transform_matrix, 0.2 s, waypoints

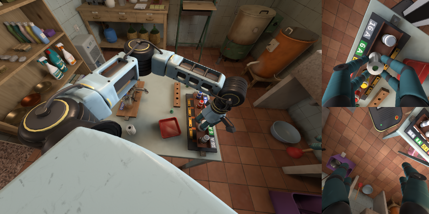R 388 -322 254, 0 0 -100, 38 93 0, 112, tips 19 -66 131, 19 66 131, -19 66 131, -19 -66 131. L 397 -11 84, 0 0 -100, -84 54 1, 24, tips 20 19 130, 19 -21 131, -19 -18 130, -19 19 131. Base. Head 35 57. Camera 111 39 542, 44 31 -84, 57 -82 0
right matrix: -0.926 0.377 -0.001 0.388 0.377 0.926 -0.001 -0.322 0.001 -0.001 -1.000 0.254; gripper: 0.112; thumb: 0.019 -0.066 0.131; index: 0.019 0.066 0.131; middle: -0.019 0.066 0.131; ring: -0.019 -0.066 0.131
left matrix: -0.540 -0.842 -0.005 0.397 -0.842 0.540 0.004 -0.011 -0.001 0.006 -1.000 0.084; gripper: 0.024; thumb: 0.020 0.019 0.130; index: 0.019 -0.021 0.131; middle: -0.019 -0.018 0.130; ring: -0.019 0.019 0.131
base: 0.000 0.000 0.000
head: 0.610 0.995

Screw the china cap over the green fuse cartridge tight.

right matrix: -0.926 0.377 -0.002 0.388 0.377 0.926 -0.001 -0.322 0.001 -0.002 -1.000 0.254
left matrix: -0.542 -0.840 -0.005 0.397 -0.840 0.542 0.005 -0.011 -0.001 0.007 -1.000 0.084; gripper: 0.036; thumb: 0.019 0.026 0.130; index: 0.019 -0.025 0.131; middle: -0.019 -0.028 0.130; ring: -0.019 0.026 0.131
